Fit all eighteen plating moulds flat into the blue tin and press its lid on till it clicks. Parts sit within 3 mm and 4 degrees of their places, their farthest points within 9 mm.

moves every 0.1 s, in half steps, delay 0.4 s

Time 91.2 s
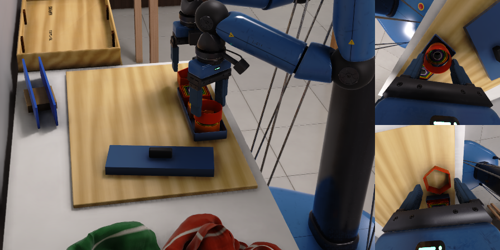C532 R506692628500600500597500523079e580641657 L516687565500600500424500435067e589644538

R500520500 L500530500
R502518501 L500526500502498501500
R500512500 L500520500
R500506500 L500510500500500500500
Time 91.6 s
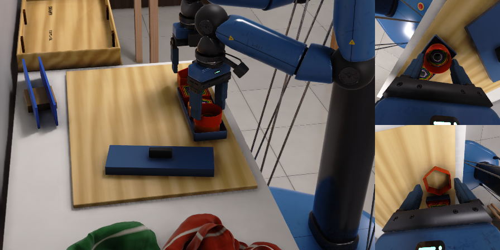C532 R506693628500600500597500523079e580641657 L516690565500600500424500435067e590643538

R500502500 L500504500
hold
R500500500500500500486 L500500500500500500510
L500500500500500500509
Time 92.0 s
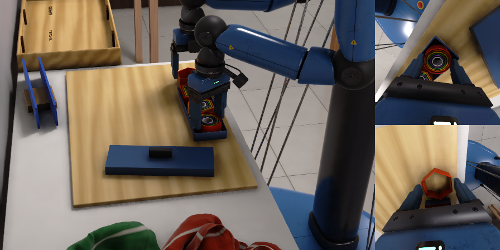C532 R506697628500600500597500523079e580641657 L516696565500600500425500434067e591643538

hold
hold
hold
hold
R500496500 L500496500
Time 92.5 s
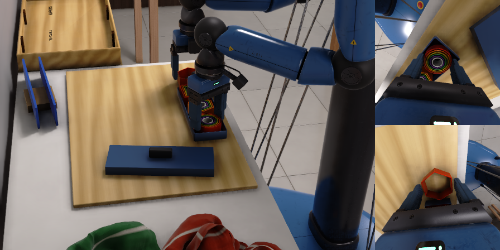C532 R506698628500600500597500523079e580641657 L516697565500600500425500434067e591643538

R500484500500500500497 L502478501
R500468500 L501460498500498500460
R501454498 L493466489500488500460
R502450494 L484482478500476500468
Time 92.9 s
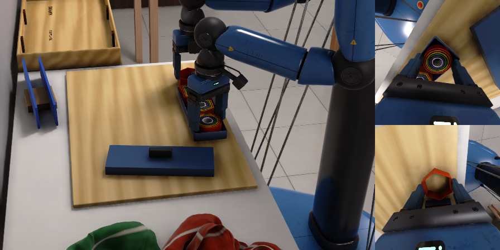C532 R506698628500600500597500523067e580641657 L516697565500600500425500434076e591643538

R503462484 L473492466500468500500
R503478470500502500500 L466496456500466500500
R507490450 L458500445500466500500
R511494430 L452500439498464499500
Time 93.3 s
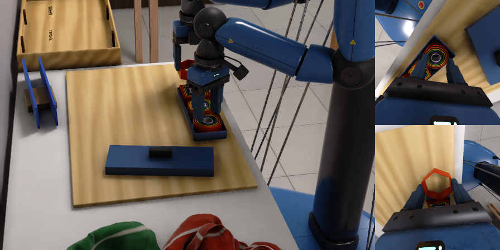C532 R506691628500600500597500523067e580641657 L515691564500600500427500431047e590643538

R512498414500502500500 L452500437498464499500
R513500405 L452500437500464500500
R514502402498502499500 L451500437499464502500
R514502402 L453498437497466501500
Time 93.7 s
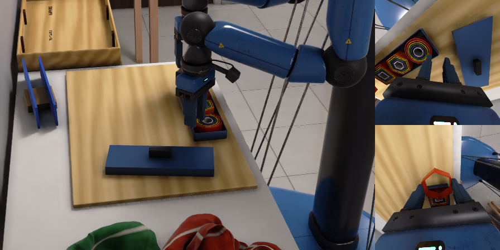C532 R507685619500600500598500522067e576642658 L506690553500600501450501414030e585644541

R512504414499502497500 L460500446498466499500
R511508432 L467500456500466500500
R508508454 L477500472499474502500
R504506472 L486502483499484502500
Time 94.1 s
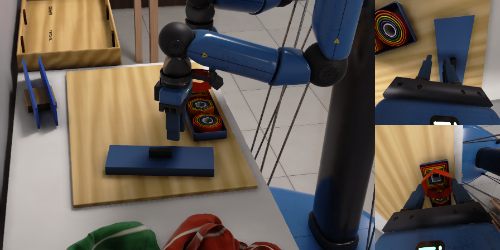C532 R510685598499600500598501521067e565644656 L495690539500600500475500403030e576644542

R502504486
L500498500500498500500
hold
L500500500
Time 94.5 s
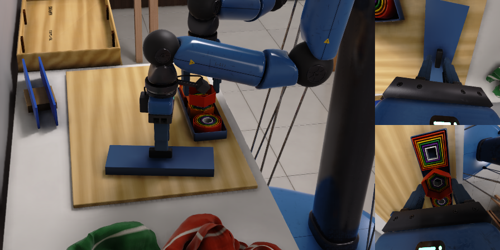C532 R512687585500600500598500520067e558644649 L489690531500600500497500400030e568644541

hold
R500506500 L500504500
R500514500499502502500 L499508502
R499522502 L501516503
R499530502500500500500 L502520501
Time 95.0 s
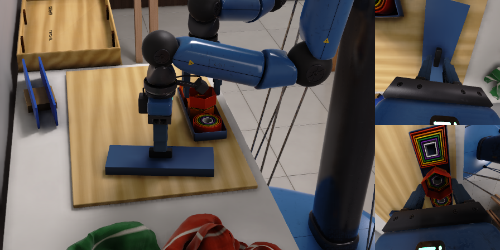C532 R512687584500600500598500520067e558644648 L489690530500600500500500400030e567643541

R500530500 L500522500
R501526498 L500520500
R500518500 L500514500
R500512500 L500508500
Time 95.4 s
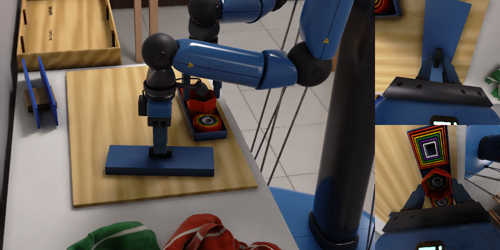C532 R512690584500600500598500519067e558644649 L489692530500600500499500400030e567644541

R500504500
L500500500
R500500500500500500509 L500500500498500499478
hold
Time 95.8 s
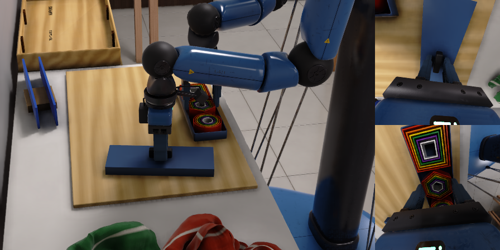C532 R512696584500600500598500519067e558644649 L489696530500600500499500400030e568644541

L500500500500500500500
hold
hold
hold
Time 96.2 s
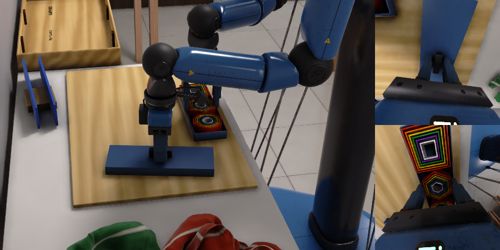C532 R512697584500600500598500519067e558644649 L489697530500600500499500400030e568644541

R500496500 L500496500
R500478500 L500482500
R499458502 L500466500
R499452510 L499452502500502500500
R498456518 L501446504500506500500
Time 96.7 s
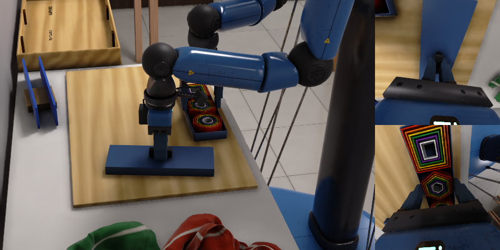C532 R512697584500600500598500519076e558644649 L489697530500600500499500400014e568644541

R494468532 L500460506500514500500
R491482543 L499480510500520500500
R490492551 L500492519500526500500
R489496555 L500496527500532500500
